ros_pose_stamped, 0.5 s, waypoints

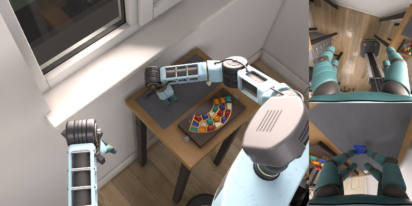R 496 -272 61, -21 -34 -92, 84 -55 1, 24, tips 18 -20 131, 19 20 131, -19 17 130, -19 -17 130. L 457 220 390, 0 0 -100, 0 -100 0, 112, tips 19 66 131, 19 -66 131, -19 -66 131, -19 66 131. Base. Camera 131 406 1366, 27 -41 -87, -81 -58 2
right_pose: {position: {x: 0.4965, y: -0.2718, z: 0.0611}, orientation: {x: 0.862, y: 0.464, z: -0.178, w: 0.100}}
right_gripper: {position: 0.0241}
right_thumb: {thumb_x: 0.0181, thumb_y: -0.0198, thumb_z: 0.1310}
right_index: {index_x: 0.0186, index_y: 0.0205, index_z: 0.1315}
right_middle: {middle_x: -0.0186, middle_y: 0.0170, middle_z: 0.1301}
right_ring: {ring_x: -0.0186, ring_y: -0.0166, ring_z: 0.1302}
left_pose: {position: {x: 0.4566, y: 0.2203, z: 0.3896}, orientation: {x: 1.000, y: 0.000, z: -0.001, w: 0.001}}
left_gripper: {position: 0.1117}
left_thumb: {thumb_x: 0.0186, thumb_y: 0.0661, thumb_z: 0.1310}
left_index: {index_x: 0.0186, index_y: -0.0661, index_z: 0.1310}
left_middle: {middle_x: -0.0186, middle_y: -0.0661, middle_z: 0.1310}
left_ring: {ring_x: -0.0186, ring_y: 0.0661, ring_z: 0.1310}
base: {forward: 0.0000, left: 0.0000, turn_left: 0.000}

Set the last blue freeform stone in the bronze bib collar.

right_pose: {position: {x: 0.4350, y: -0.2560, z: 0.0651}, orientation: {x: 0.973, y: 0.099, z: -0.208, w: 0.024}}
right_gripper: {position: 0.0091}
right_thumb: {thumb_x: 0.0181, thumb_y: -0.0162, thumb_z: 0.1301}
right_index: {index_x: 0.0186, index_y: 0.0146, index_z: 0.1301}
right_middle: {middle_x: -0.0186, middle_y: 0.0175, middle_z: 0.1301}
right_ring: {ring_x: -0.0186, ring_y: -0.0170, ring_z: 0.1302}
left_pose: {position: {x: 0.4567, y: 0.2202, z: 0.3895}, orientation: {x: 1.000, y: 0.000, z: -0.001, w: 0.001}}
base: {forward: -0.0001, left: 0.0001, turn_left: 0.000}
